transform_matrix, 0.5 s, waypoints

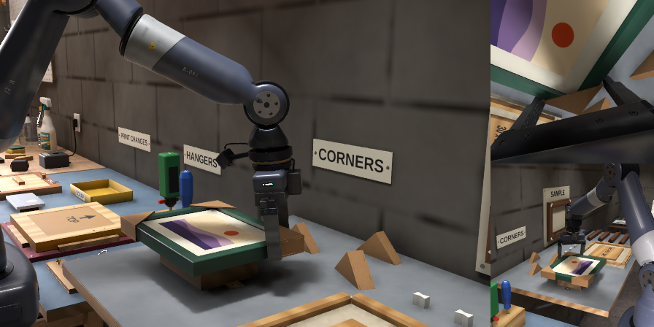R 495 -303 1040, 8 -7 -99, 71 71 1, 105. Base. Camera -21 -954 1323, 56 81 -19, 82 -57 0
matrix: -0.701 0.708 0.085 0.495 0.705 0.706 -0.068 -0.303 -0.108 0.012 -0.994 1.040; gripper: 0.105
base: 0.000 0.000 0.000

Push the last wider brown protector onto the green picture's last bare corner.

matrix: -0.769 0.637 0.058 0.497 0.633 0.771 -0.075 -0.306 -0.093 -0.021 -0.995 1.068
